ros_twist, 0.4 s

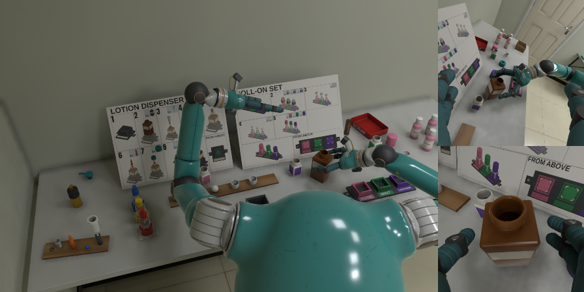R 537 -140 78, 56 61 -57, 74 -68 0, 88, tips 0 -53 145, 12 51 147, -12 51 147. L 507 79 339, 23 -90 -36, -84 -37 40, 126, tips 0 75 145, 12 -74 147, -12 -74 147. Base. Camera -577 200 1058, 78 2 -63, 1 -100 -3

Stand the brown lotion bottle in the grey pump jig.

right_twist: {linear: {x: 0.004, y: 0.003, z: -0.005}, angular: {x: 0.00, y: 0.00, z: 0.00}}
right_gripper: {position: 0.081}
right_thumb: {thumb_x: 0.000, thumb_y: 0.016, thumb_z: -0.001}
right_index: {index_x: 0.000, index_y: -0.011, index_z: 0.000}
right_middle: {middle_x: 0.000, middle_y: -0.011, middle_z: 0.000}
left_twist: {linear: {x: 0.000, y: 0.000, z: 0.000}, angular: {x: 0.00, y: 0.00, z: 0.00}}
left_gripper: {position: 0.126}
left_thumb: {thumb_x: 0.000, thumb_y: 0.000, thumb_z: 0.000}
left_index: {index_x: 0.000, index_y: 0.000, index_z: 0.000}
left_middle: {middle_x: 0.000, middle_y: 0.000, middle_z: 0.000}
cmd_vel: {linear: {x: 0.000, y: 0.000}, angular: {z: 0.000}}
